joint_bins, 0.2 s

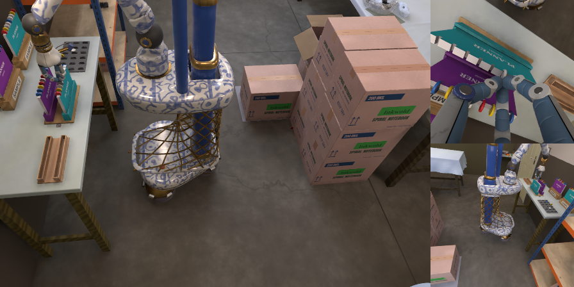R joints 16 20 35 115 -16 50 -63, 445 89 943, -1 -1 -100, -1 100 -1, 0, tips 0 -7 147, 7 4 148, -7 4 147. Torso joints 513. Base. Camera -21 1178 1915, -12 -58 -80, -99 12 6

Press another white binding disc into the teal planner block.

128 129 128 128 127 127 128 0 128 130 127 126 126 126 131 126 126 128 128 128 128
